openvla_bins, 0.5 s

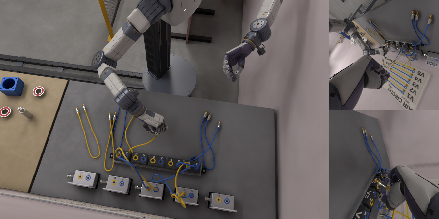R -34 112 1093, 9 85 52, 99 -3 -11, 2, tips 18 34 106, 18 57 107, 7 45 63, -10 43 56, -22 42 51. L 276 -127 974, -15 90 -41, 85 -10 -52, 0, tips 14 -46 122, 22 -51 126, 4 -49 125, -13 -51 122, -28 -53 109. Base. Camera 1184, -1 -38 -92

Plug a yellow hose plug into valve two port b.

144 159 113 60 115 108 0 128 128 128 128 128 128 128 128 128 128 128 128 128 128 128 128 128 128 128 128 128 1 128 128 128 128 128 128 128 128 128 128 128 128 128 128 128 128 128 128
